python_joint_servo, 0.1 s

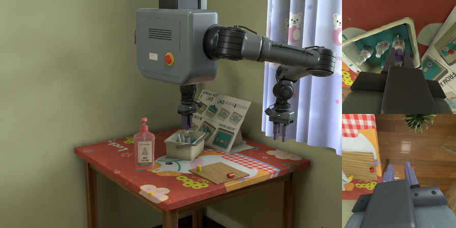R joints 77 37 -100 101 -74 -14 144, 441 -179 212, 0 0 -100, 15 -99 0, 29. L joints 83 56 -126 85 -48 0 -150, 447 434 134, 0 0 -100, 100 -1 0, 22. Torso joints 568. Base. Camera -1213 -1383 815, 63 74 -24, 76 -65 0
right.servo_j([1.344, 0.643, -1.752, 1.758, -1.289, -0.240, 2.516])
right.gripper.move(0.029)
left.servo_j([1.455, 0.977, -2.198, 1.480, -0.842, -0.005, -2.625])
left.gripper.move(0.022)
torso.move(0.568)
base.move(0.000, 0.000, 0.000)

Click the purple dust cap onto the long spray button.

right.servo_j([1.345, 0.647, -1.752, 1.764, -1.291, -0.240, 2.518])
left.servo_j([1.435, 0.970, -2.201, 1.472, -0.824, -0.007, -2.625])
left.gripper.move(0.000)
